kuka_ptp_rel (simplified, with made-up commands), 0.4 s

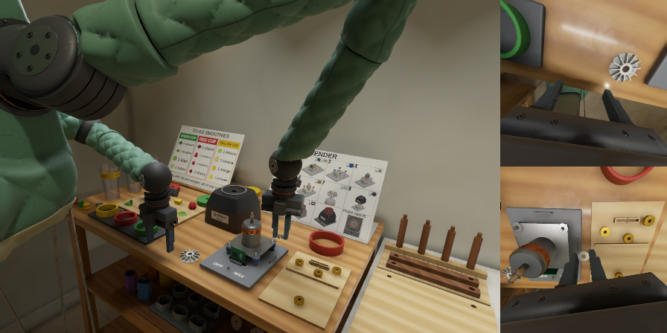R joints -24 117 -24 130 76 -36 51, 429 -552 107, 0 -1 -100, -6 -100 1, 21. L joints 69 4 -108 120 -118 84 104, 356 -203 48, 0 -1 -100, -29 -96 1, 74. Torso joints 860. Base. Camera -314 -655 524, 93 25 -28, 27 -96 3

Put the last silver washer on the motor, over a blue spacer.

R: PTP_REL {A1 -1.06, A2 -4.78, A3 1.67, A4 5.59, A5 -10.06, A6 -5.71, A7 15.61}
R: GRIP(16.6)
L: PTP_REL {A1 0.06, A2 0.10, A3 0.07, A4 0.10, A5 0.07, A6 -0.01, A7 -0.03}
SET_torso({t1 -1.0})
